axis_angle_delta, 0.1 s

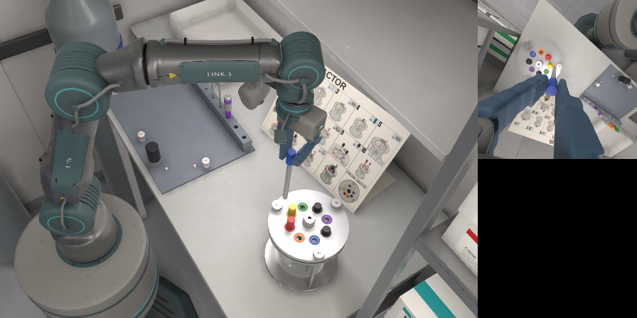R 319 -408 430, 0 1 -100, 9 100 1, 18. Base. Camera -248 -668 1223, 50 34 -80, 56 -83 0

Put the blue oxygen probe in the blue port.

position: -1.3 -6.2 -2.1; rotation: -0.88 0.47 -0.08 0.6; gripper: 0.9
base: 0.0 0.0 0.0
